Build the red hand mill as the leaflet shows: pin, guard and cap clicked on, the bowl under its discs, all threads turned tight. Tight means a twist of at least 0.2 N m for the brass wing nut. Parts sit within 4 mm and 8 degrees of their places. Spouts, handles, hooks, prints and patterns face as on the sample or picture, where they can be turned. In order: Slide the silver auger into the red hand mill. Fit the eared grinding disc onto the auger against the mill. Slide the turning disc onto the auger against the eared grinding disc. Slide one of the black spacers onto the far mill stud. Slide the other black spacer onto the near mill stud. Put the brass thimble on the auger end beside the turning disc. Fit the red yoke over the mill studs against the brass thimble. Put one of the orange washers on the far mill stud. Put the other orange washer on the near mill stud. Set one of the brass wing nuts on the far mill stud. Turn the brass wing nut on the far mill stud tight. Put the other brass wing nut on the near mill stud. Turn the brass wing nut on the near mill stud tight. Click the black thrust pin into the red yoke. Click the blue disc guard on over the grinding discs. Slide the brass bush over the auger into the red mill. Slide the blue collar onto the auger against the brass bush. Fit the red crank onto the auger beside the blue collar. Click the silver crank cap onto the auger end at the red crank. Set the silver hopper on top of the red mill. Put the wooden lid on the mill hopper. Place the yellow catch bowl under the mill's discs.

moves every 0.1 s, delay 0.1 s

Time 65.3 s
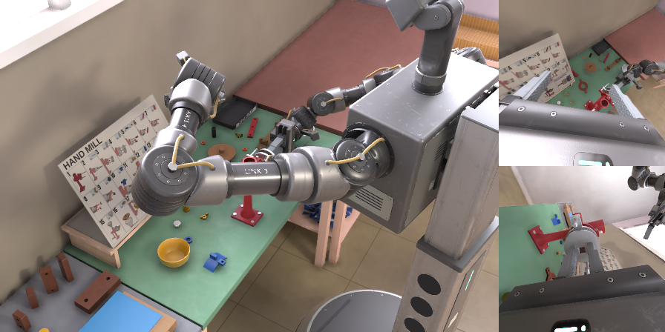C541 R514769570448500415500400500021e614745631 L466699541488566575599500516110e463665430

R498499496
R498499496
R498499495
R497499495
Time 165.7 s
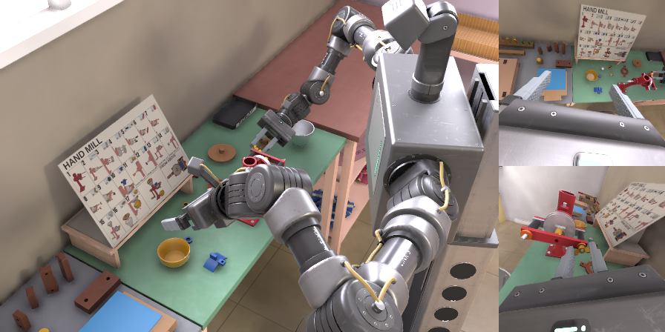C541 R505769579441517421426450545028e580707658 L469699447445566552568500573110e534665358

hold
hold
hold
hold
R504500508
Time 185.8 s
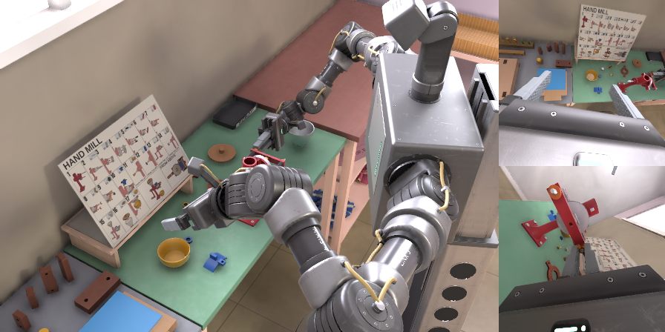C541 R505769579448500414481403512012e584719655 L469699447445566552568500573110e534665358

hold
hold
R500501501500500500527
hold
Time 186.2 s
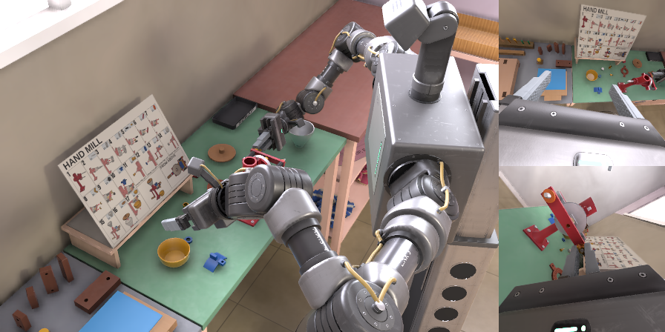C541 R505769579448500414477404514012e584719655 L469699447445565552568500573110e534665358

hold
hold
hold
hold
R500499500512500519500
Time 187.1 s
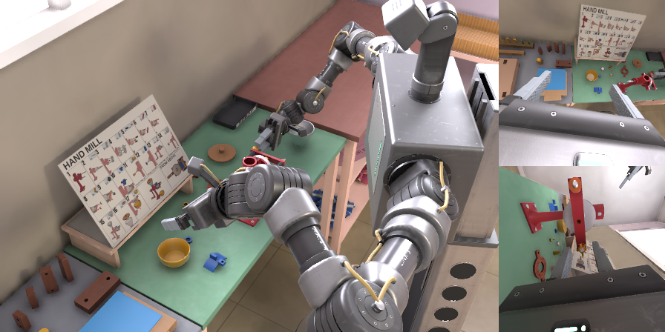C541 R505769579448500414520403488039e583719655 L469699447445566552568500573110e534665358

R500500500528500546500
R500500500527500546500
R500500500528500546500
R500500499528500547500e495498500
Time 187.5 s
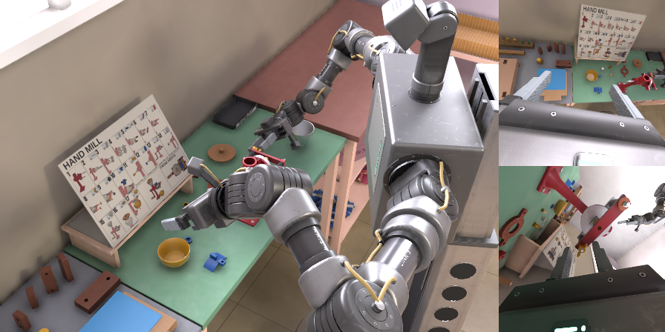C541 R505769579448500414574449456039e583718655 L469699447445566552568500573110e534665358

R500500500528500547500
R500500500528500546500
R500500500528500546500
R500500500527500546500
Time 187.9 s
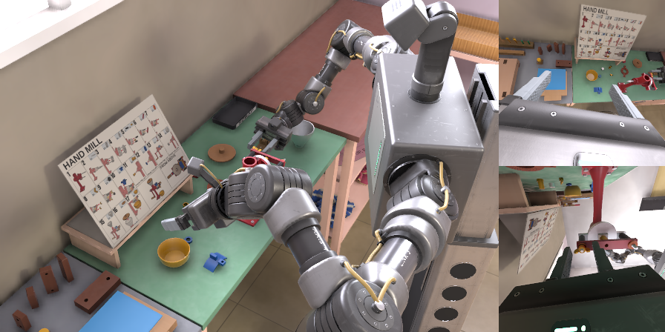C541 R505769579448500414583527450039e581717656 L469699447445566552568500573110e534665358

R500500500527500546500e495498500
R500500500528500546500
R500499500528500547500
R501500500527500546500
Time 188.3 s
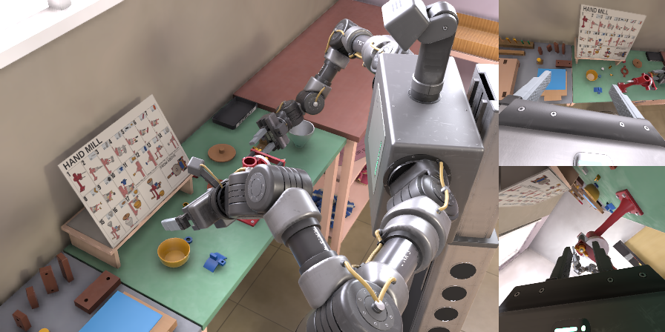C541 R505769579448500414542587475039e580717656 L469699447445566552568500573110e534665358

R500500500527500546500
R500500500528500546500e495497500
R500500500528500546500
R500499500528500547500
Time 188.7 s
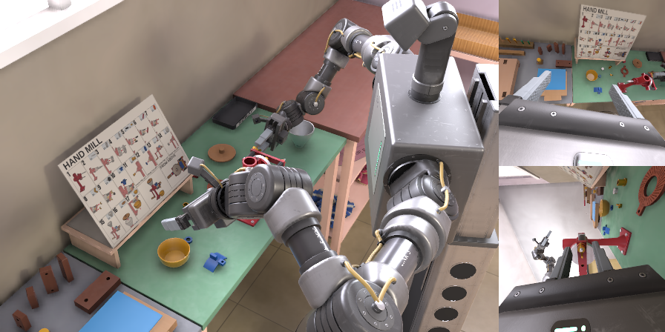C541 R505769579448500414468593520039e578716656 L469699447445566552568500573110e534665358

R500499500527500547500
R500500500527500546500
R500501500527500546500
R500500500528500546500e494497499
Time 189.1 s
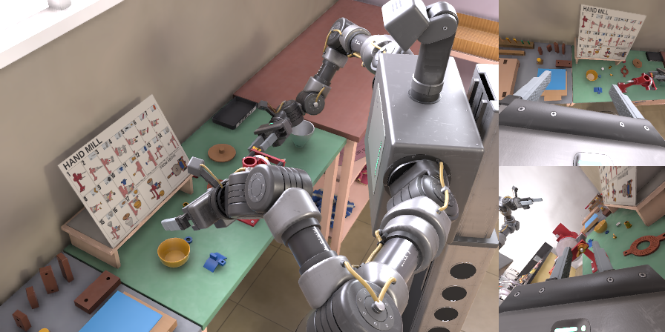C541 R505769579448500414424546546039e578716656 L469699447445566552568500573110e534665358

R500500500528500546500
R500499500528500546500
R500500499525500543500
R500500500516500528500
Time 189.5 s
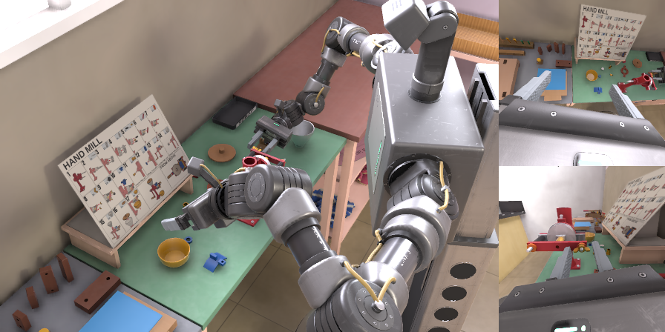C541 R505769579448500414419469549039e576714655 L469699447445566552568500573110e534665358

R500500500506500510500
hold
hold
R501500500500500500468
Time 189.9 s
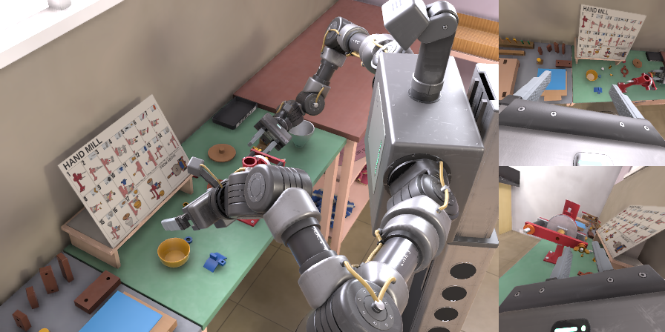C541 R505769579448500414429444543039e575714655 L469699447445566552568500573110e534665358

hold
hold
hold
hold
hold
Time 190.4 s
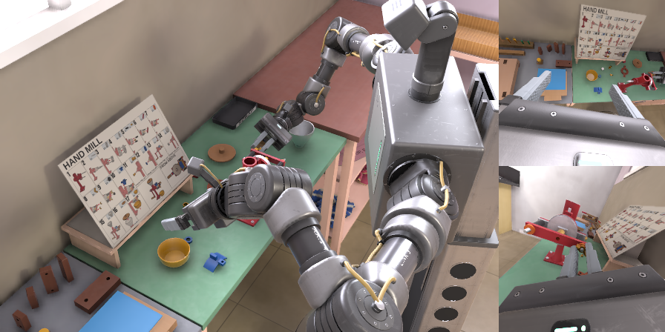C541 R505769579448500415430443543012e576714655 L469699447445566552568500573110e534665358

hold
hold
hold
R500500499489500481500
R500500499478500462500
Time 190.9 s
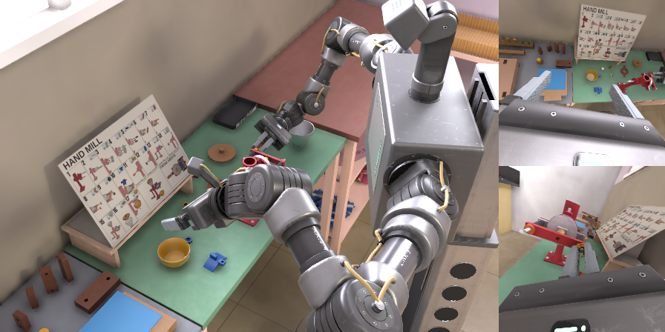C541 R505769579448500415428447544012e576715655 L469699447445566552568500573110e534665358

R500500500473500455500e501501500
R500500500473500456500
R500500500476500461500
R500500500479500466500
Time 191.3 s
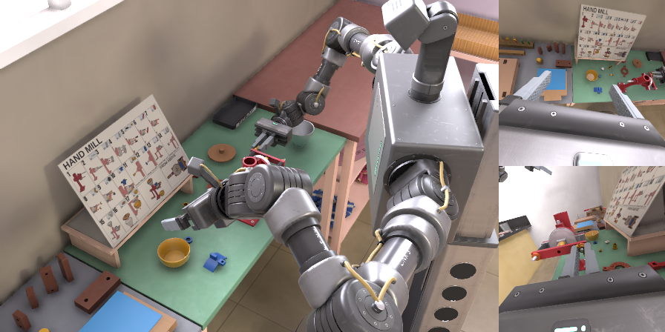C541 R505769579448500415415509552012e576715655 L469699447445566552568500573110e534665358

R500500500481500468500
R500500500482500469500
R500500500482500469500
R500500500482500469500
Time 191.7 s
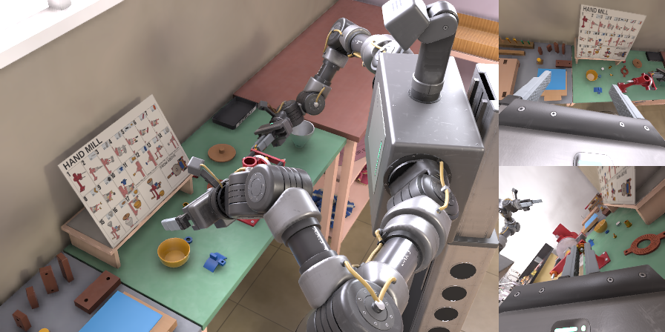C541 R505769579448500415433562541012e578716655 L469699447445566552568500573110e534665358

R500500500482500469500e499500500
R500500500481500469500
R500500500481500469500
R500500500482500470500
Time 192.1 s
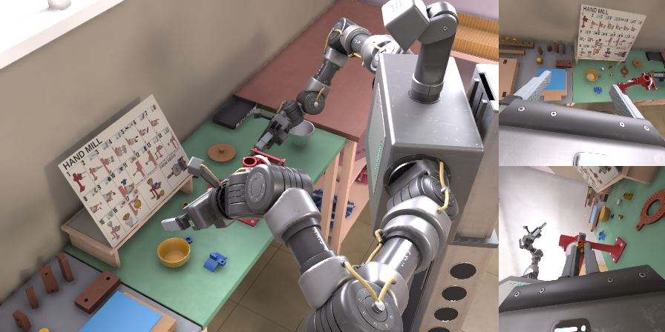C541 R505769579448500415469593519012e578716656 L469699447445566552568500573110e534665358

R500500500487500478500
R500500500491500485500
R500500500493500489500
R500500500493500489500
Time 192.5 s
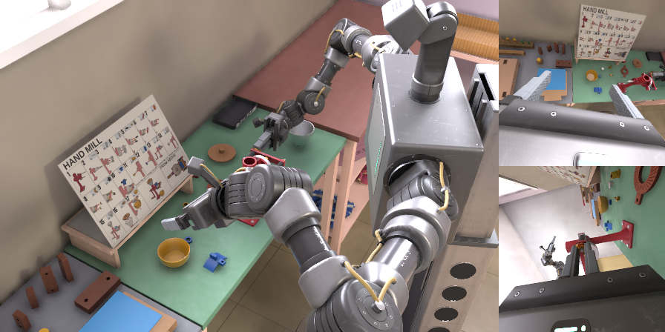C541 R505769579448500415501600499012e579716656 L469699447445566552568500573110e534665358

R500500500500500500500
hold
hold
hold
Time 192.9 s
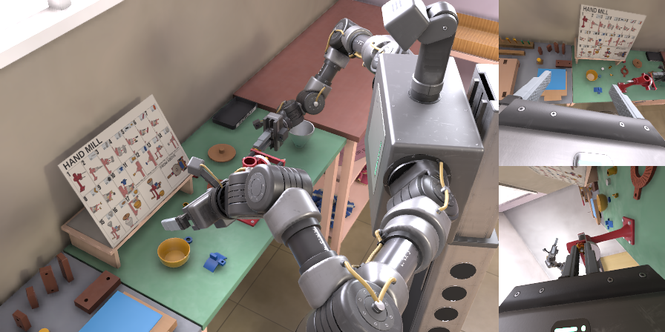C541 R505769579448500415506600497012e580716656 L469699447445566552568500573110e534665358

hold
R500500500499500499500
R500500500493500489500
R500500500487500479500
R500500500490500483500
hold
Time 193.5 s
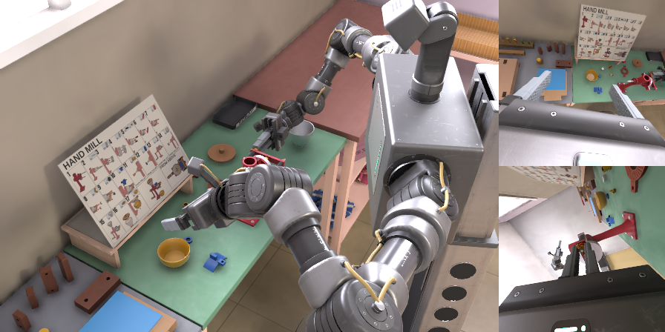C541 R505769579448500415520597488012e580717656 L469699447445566552568500573110e534665358

hold
hold
R500500500499500499522
hold
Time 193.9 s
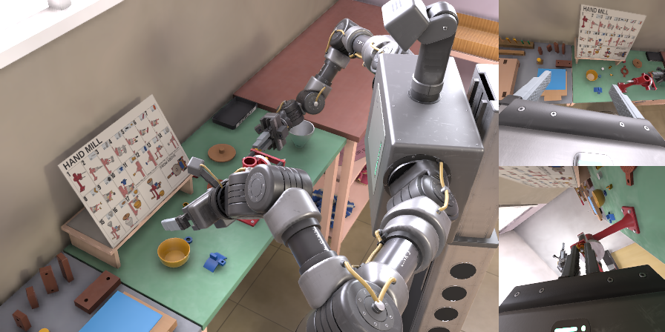C541 R505769579448500415525596485012e580717656 L469699447445566552568500573110e534665358

hold
hold
hold
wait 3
R506500509
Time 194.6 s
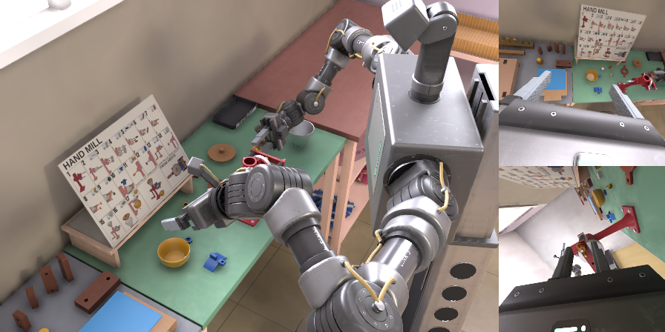C541 R505769579448500415526595484034e580717656 L469699447445566552568500573110e534665358

R511500518
R512499523502499500500
R510499521503498501500
R504498514506496502500
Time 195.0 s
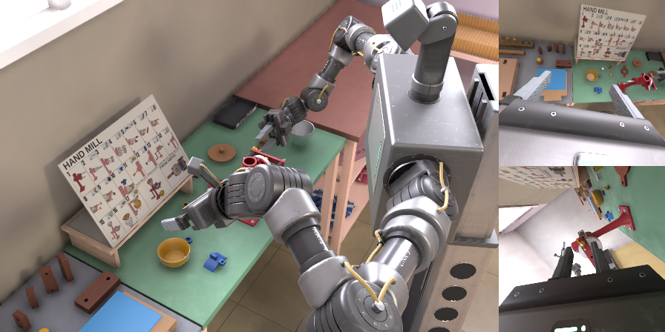C541 R509769585448501414526595485034e584714657 L469699447445566552568500573110e534665358

R497498506508495503500
R490497500511493503500
R488497498514492504500
R486496497515491504500
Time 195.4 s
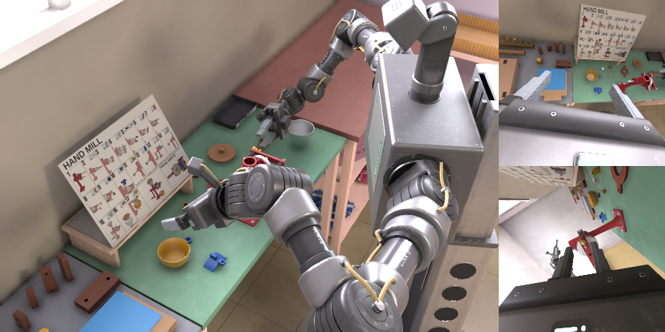C541 R508768589454509411523597498034e584709658 L469699447445566552568500573110e534665358

R486497497515491504500
R486497497516490504500
R486497498516490504500
R486496498515491504500
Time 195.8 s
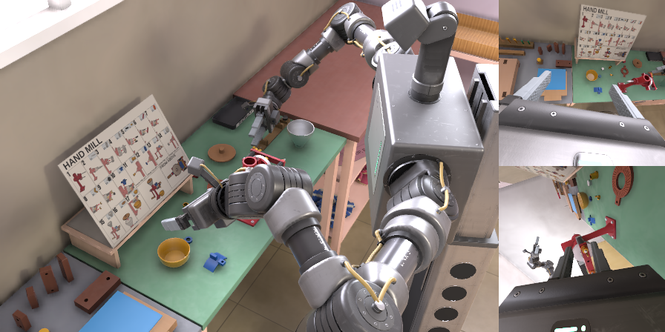C541 R501766587467529410514596526034e577703658 L469699447445566552568500573110e534665358

R485497498515491504500e478487497
R486497498515491504500
R485497498516490505500
R486499496516490504500
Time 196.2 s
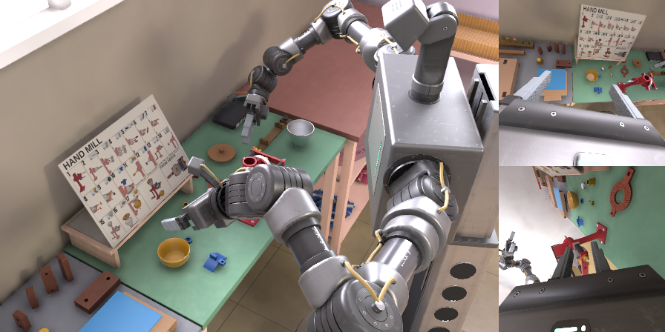C541 R496765587475545414505589545034e570699657 L469699447445566552568500573110e534665358

R486500494515491504500
R486501491515491503500
R486504488516490503500
R486506484516490503500
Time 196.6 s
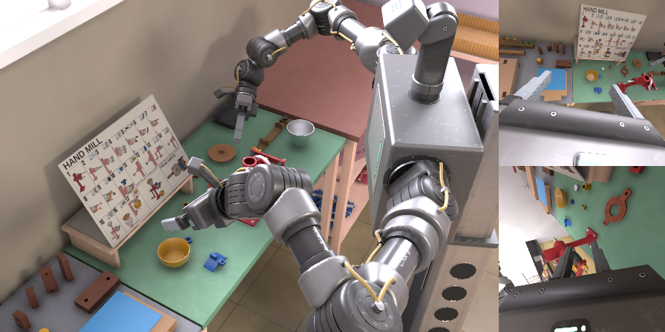C541 R490765585484562423492577564034e559695654 L469699447445566552568500573110e534665358

R486508482516491502500
R487509479516491502500
R487511476516490502500
R488513474515490501500
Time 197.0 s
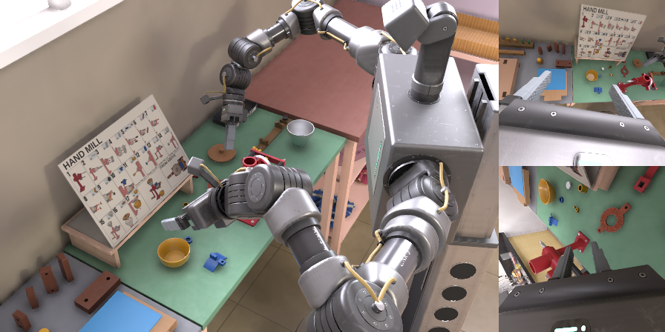C541 R484768577491578438479559578034e544690646 L469699447445566552568500573110e534665358

R487513473515491501500
R488514472516491501500
R488513472516490502500e460490457
R487513472516490502500e461489452
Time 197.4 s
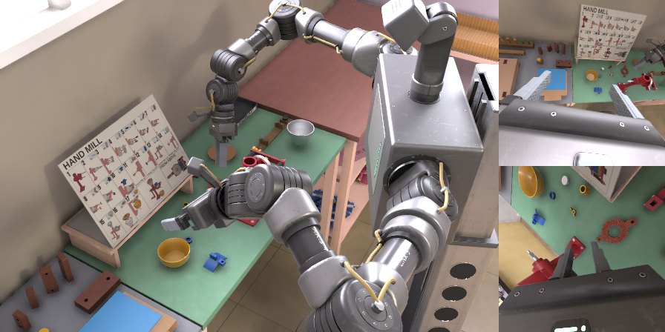C541 R479774566498590456467540585034e526688632 L469699447445566552568500573110e534665358

R487513473516491501500
R487513473516491501500
R487512473515491501500
R489511476514491501500
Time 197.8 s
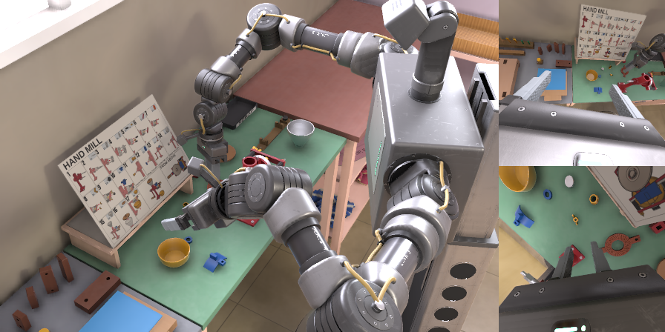C541 R473780554501598479454519587034e510684609 L469699447445566552568500573110e534665358

R490511479512492502500
R492516484510494502500
R494520489507496501500
R497520494
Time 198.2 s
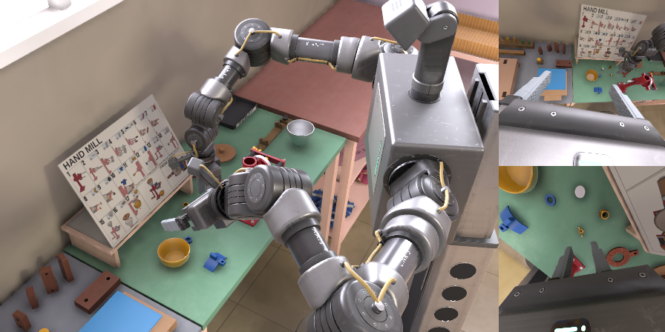C541 R468785545500600496444503583034e503685588 L469699447445566552568500573110e534665358

R499516498
R500509500500500500500
hold
hold
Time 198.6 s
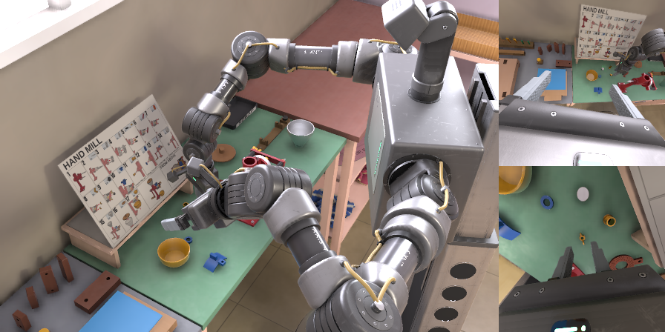C541 R467792543501600500442501582034e501690583 L469699447445566552568500573110e534665358

hold
hold
hold
R500508500500498500496
R499517500501497501500
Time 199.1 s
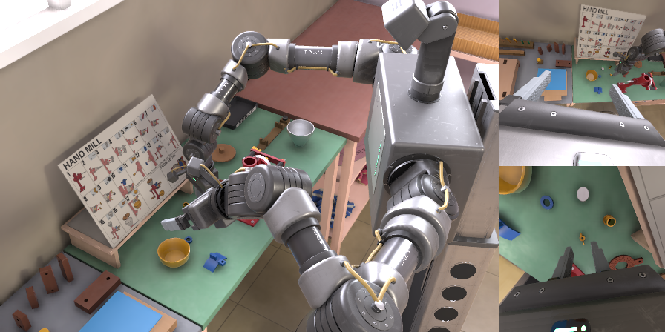C541 R467792543500600500442501582034e501690583 L469699447445566552568500573110e534665358

R499521500501497501500
R499520500500498500500
R500518500
R501515500
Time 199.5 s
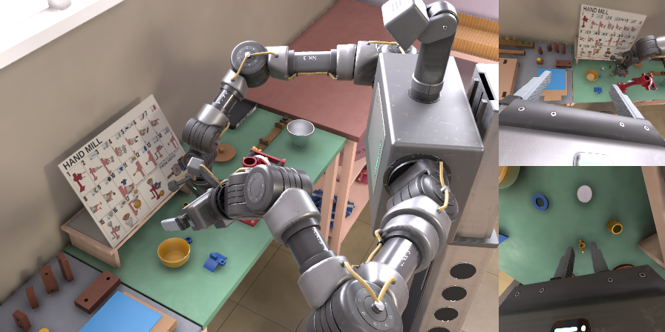C541 R467802543500600500439500579030e501697580 L469699447445566552568500573110e534665358

R500510500
R500506500
hold
hold
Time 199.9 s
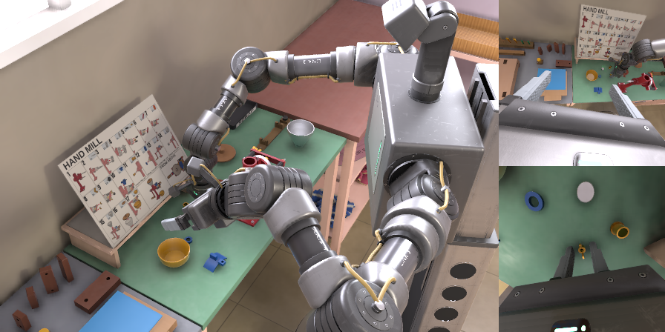C541 R467805543500600500439500579030e501699579 L469699447445566552568500573110e534665358

R500500500500500500470
hold
hold
hold
hold
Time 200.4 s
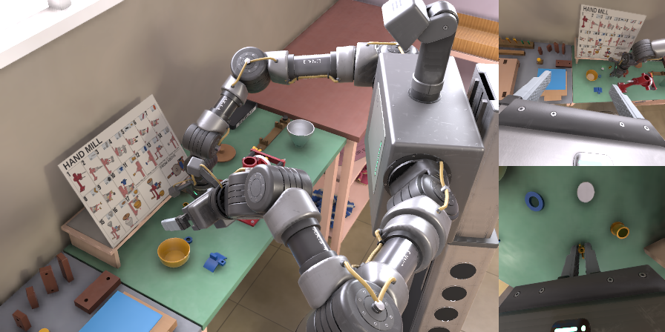C541 R467805543500600500439500579012e501699579 L469699447445566552568500573110e534665358

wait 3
R500489500
R500477501
R500465503499499502500
R502457506498498504500
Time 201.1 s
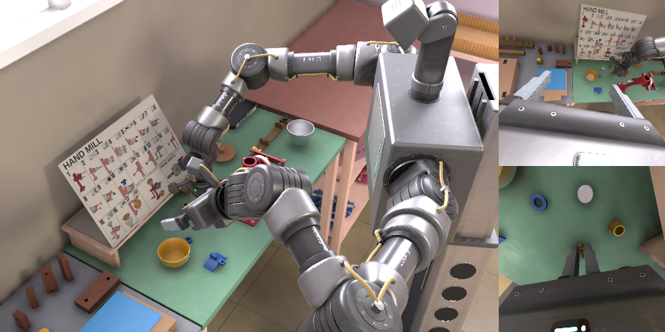C541 R467800543500600500439500579012e501696581 L469699447445566552568500573110e534665358

R504452511495496507500e509463538
R505451517493495509500e515462548
R506452521491494511500e522466555
R506452522490493513500
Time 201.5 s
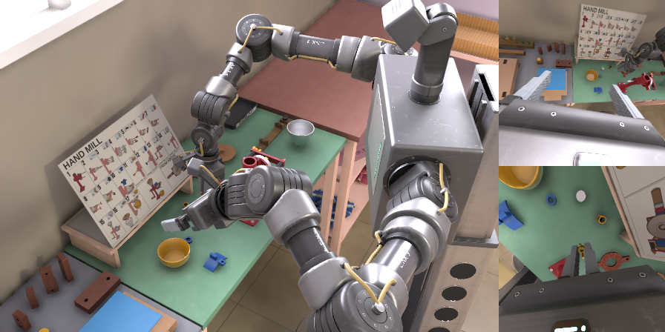C541 R468781548490599494435498576012e505681596 L469699447445566552568500573110e534665358

R507453523490493514500
R506453522490493514500
R507453522490493513500
R509456521490493513500
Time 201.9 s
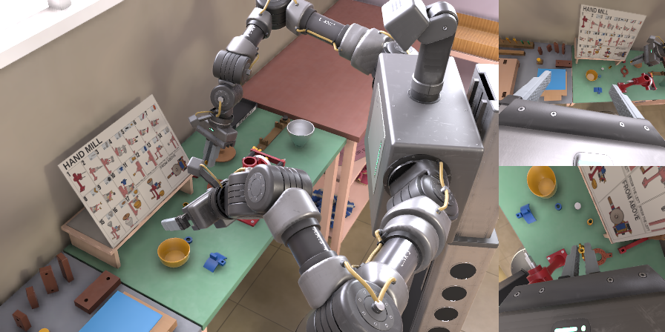C541 R471758558469592476428494569012e524669627 L469699447445565552569500573110e534665358

R512463520490493514500
R515471518489493514500
R519479516489494513500
R523488514489494513500e553521536
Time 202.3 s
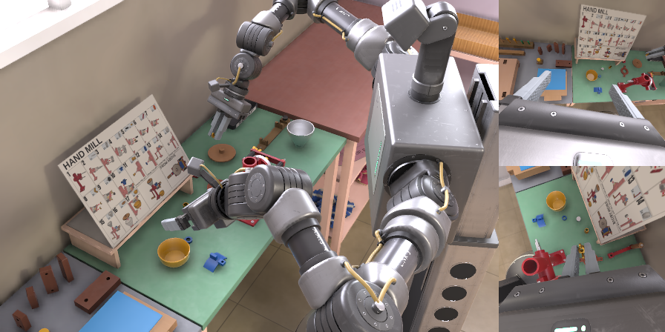C541 R476744566456581461423489563012e540671642 L469699447445565552569500573110e534665358

R527498511488493513500
R530506509487493512500
R534514508486494512500
R537520507486494512500
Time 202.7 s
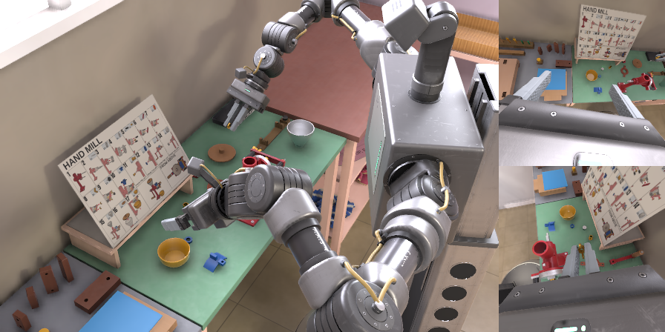C541 R487742570447564444420484558012e563682656 L469699447445565552569500573110e534665358

R539523506487494512500
R540524505487494512500
R539525505486494512500
R539525506486495512500
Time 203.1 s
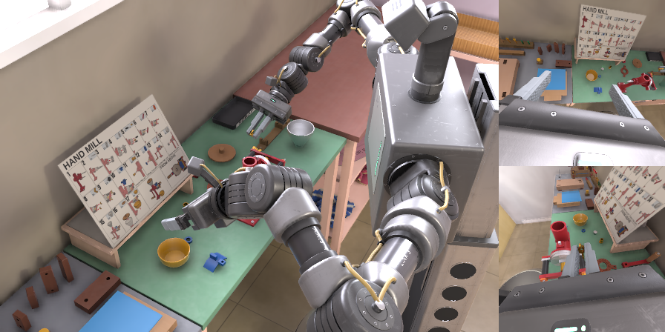C541 R504751573443542429418481554012e585694660 L469699447445566552569500573110e534665358

R540525507487495512500
R538523506487494512500
R535521505488494511500e497522497
R529519502490496509500e497525496
